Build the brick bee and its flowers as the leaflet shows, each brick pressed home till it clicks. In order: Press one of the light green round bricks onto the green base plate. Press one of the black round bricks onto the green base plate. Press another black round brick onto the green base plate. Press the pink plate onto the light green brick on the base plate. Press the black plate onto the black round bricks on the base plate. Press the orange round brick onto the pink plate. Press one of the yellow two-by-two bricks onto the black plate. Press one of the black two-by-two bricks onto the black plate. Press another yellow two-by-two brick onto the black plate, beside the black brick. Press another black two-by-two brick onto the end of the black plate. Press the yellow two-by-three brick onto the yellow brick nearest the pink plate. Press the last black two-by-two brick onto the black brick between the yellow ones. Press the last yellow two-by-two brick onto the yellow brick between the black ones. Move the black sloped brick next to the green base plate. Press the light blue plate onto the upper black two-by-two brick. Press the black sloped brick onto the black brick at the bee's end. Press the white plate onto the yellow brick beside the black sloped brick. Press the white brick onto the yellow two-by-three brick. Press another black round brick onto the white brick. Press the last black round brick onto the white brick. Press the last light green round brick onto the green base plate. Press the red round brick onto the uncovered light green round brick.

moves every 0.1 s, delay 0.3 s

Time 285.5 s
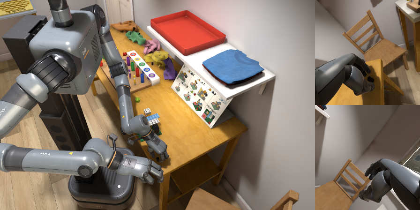C546 R493682339546588489585453478044t517516624i526577625m506577625r487540567e362639344 L499749400501600500412501548028t517476624i526431624m506431624r487460567e445682495

hold
L500501500t500494500i500504500m500505500
hold
Li500504500m500505500
L500499500t500495500i500504500m500505500
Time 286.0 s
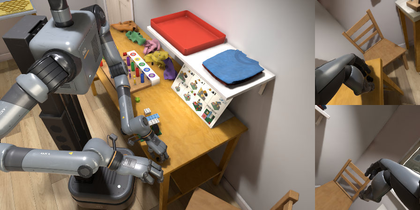C546 R493682339546588489585453478044t517516624i526577625m506577625r487540567e362639344 L499750400501600500412501548028t517476624i526431624m506431624r487460567e445682495

Lt499495500i500504500m500505500
Lt499495500i500504500m500505500
Lt500495500i500505500m500505500
L500498500t500500499i500504500m500501500
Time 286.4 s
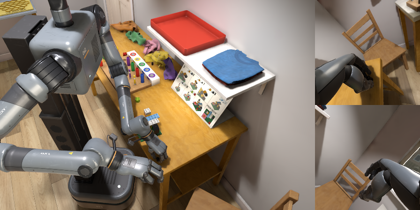C546 R493682339546588489585453478044t517516624i526577625m506577625r487540567e362639344 L499750400501600500412501548013t517468624i525437625m506439625r487460567e445682495

L499490502500501500500t500500499i500505500
L499480505t501491497i500502499m500504498r500500499
L497470513500502500500t502484496i500504498m500507497r500500497
L494465522500504501500t502484496
